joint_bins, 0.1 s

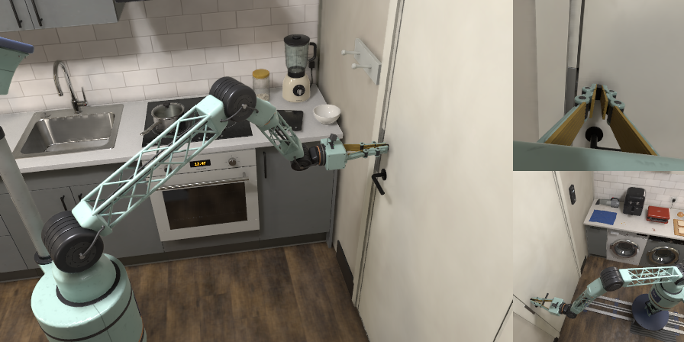R joints 4 63 83 36 -62 -19, 1202 -259 1153, 82 -57 1, -57 -82 0, 11. Torso joints 237. Base. Camera -163 -1083 2192, 52 61 -60, 74 -67 -4

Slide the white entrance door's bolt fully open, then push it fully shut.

128 128 128 128 128 128 0 128 128 128 128
